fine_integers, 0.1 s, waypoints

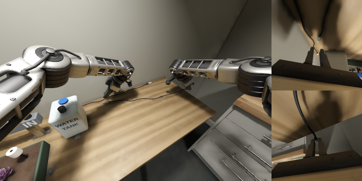R 609 -345 60, 13 -63 -76, 98 21 0, 12. L 532 179 65, -9 64 -77, -99 -14 0, 20. Base. Head 0 40. Camera 125 0 441, 77 0 -64, 0 -100 0
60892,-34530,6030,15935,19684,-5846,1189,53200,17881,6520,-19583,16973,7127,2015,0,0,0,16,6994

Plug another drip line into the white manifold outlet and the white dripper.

60862,-34534,6020,16049,19617,-5891,0,53200,17881,5720,-19580,17017,7066,2016,2,-1,-7,30,6997
